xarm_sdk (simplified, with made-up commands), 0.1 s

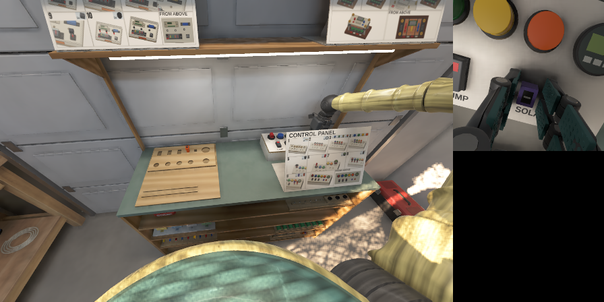R 725 -636 942, 1 1 -100, -7 -100 -1, 32. Base. Head -10 44. Camera 131 -16 1520, 71 -12 -69, -17 -98 0
arm.set_servo_cartesian([725.0, -635.7, 941.5, -179.4, -0.3, -4.1])
arm.set_gripper_position(245)
base.move(0.0, 0.0, 0.0)
head.move(-10.0, 44.0)

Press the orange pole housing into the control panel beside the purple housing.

arm.set_servo_cartesian([724.7, -634.4, 945.7, -179.4, -0.3, -4.1])
base.move(-0.1, 0.0, 0.0)
